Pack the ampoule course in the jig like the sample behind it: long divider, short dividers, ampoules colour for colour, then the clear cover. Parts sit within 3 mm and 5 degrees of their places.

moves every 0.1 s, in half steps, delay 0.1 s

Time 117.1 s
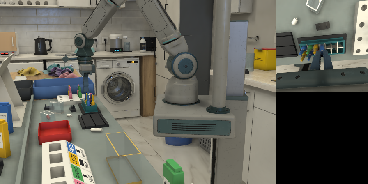C512 R437572587500600499472501596007e497455560

R500510500
R500510500
R500512500
R500512500
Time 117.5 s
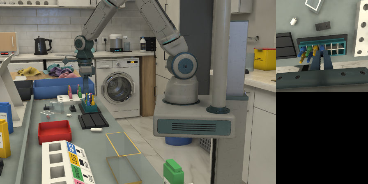C512 R437574587500600500472501596007e496455560

R500508500
R500506500
R501506502
hold
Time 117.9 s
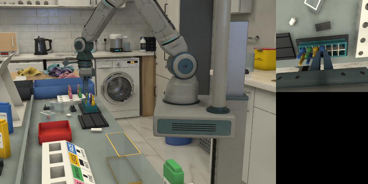C512 R437576587500600499472501596007e495456560

R500500500
hold
hold
R500500500500500500505
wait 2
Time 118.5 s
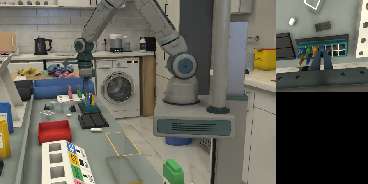C512 R437576587500600499472501596012e494456560

hold
R500492500
R501474502
R499458504
